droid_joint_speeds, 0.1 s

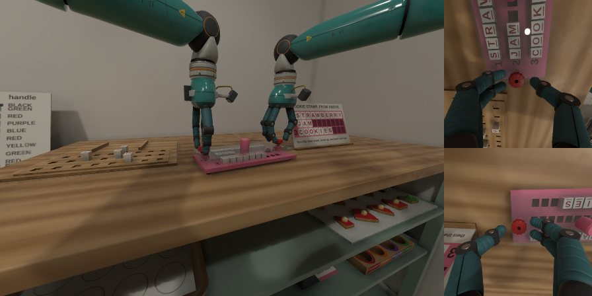R joints 108 71 -79 81 -81 87 113, 587 -302 60, 0 1 -100, -20 98 0, 39, tips 0 -29 145, 12 28 147, -12 28 146. L joints 122 25 -83 67 -80 87 -109, 543 -63 56, 0 2 -100, -100 -6 -1, 39, tips 0 29 146, 12 -27 147, -12 -28 147. Torso joints 400. Base. Head -14 14. Camera 189 -22 137, 94 -23 -24, -24 -97 0

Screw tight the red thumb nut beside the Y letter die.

[-0.06, -0.04, 0.10, 0.01, -0.11, 0.09, -2.17, 0.68, 0.000, 0.000, 0.000, 0.000, 0.000, 0.000, 0.000, 0.000, 0.000, 0.05, 0.03, -0.10, 0.09, 0.01, -0.10, 2.29, 0.69, 0.000, 0.000, 0.000, 0.000, 0.000, 0.000, 0.000, 0.000, 0.000, 0.000, 0.000, 0.000, 0.00, 0.00, 0.00]
